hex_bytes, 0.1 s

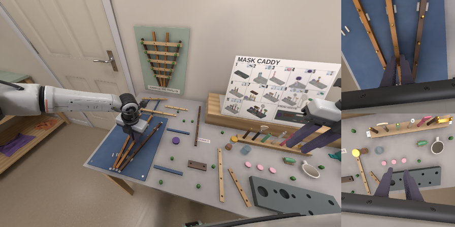R 430 350 195, 0 100 1, 86 0 -51, 30. L -186 520 327, -13 99 6, 93 14 -34, 11. Base. Head -7 45. Camera 547, 0 71 71, 100 0 0

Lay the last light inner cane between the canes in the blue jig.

800800800800800800C4280C8188087F57F97F7FFF800800800800800
